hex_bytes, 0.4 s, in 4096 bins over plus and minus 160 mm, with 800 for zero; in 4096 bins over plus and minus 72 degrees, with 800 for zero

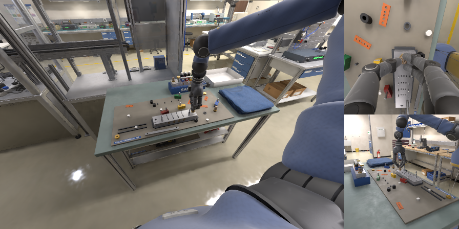R 138 497 592, 0 100 0, 24 0 -97, 1, tips 0 -11 176, 15 11 178, -15 15 177. Base. Head -19 44. Camera 585, 0 70 72, 100 0 0

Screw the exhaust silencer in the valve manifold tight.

82A8107FA7FF802C9EFFF800800800800800800800800800800800800800800
